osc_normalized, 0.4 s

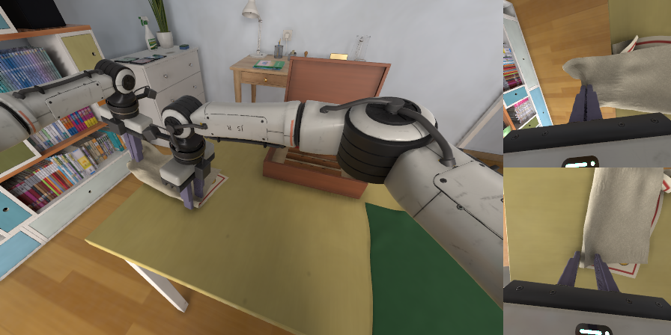R 486 159 18, 7 16 -99, 90 -43 0, 33. L 637 372 46, 9 24 -97, -33 -91 -25, 2. Base. Head 0 42. Camera 154 0 432, 74 0 -67, 0 -100 0

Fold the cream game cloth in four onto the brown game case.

[0.000, 0.000, 0.000, 0.000, 0.000, 0.000, 0.69, 0.000, 0.000, 0.000, 0.000, 0.000, 0.000, 1.00, 0.000, 0.000, 0.000, 0.000, 0.000]
